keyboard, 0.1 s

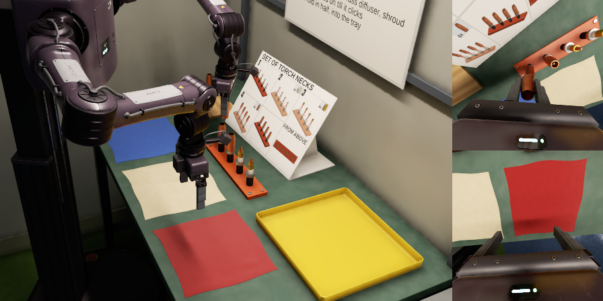R -61 809 1053, 0 100 0, 41 0 -91, 110. L 23 800 1481, 0 100 0, -18 0 -98, 27. Base. Camera 970, 2 54 84, 100 -3 0

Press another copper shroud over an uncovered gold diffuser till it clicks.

L> d7 f1 s19 x3
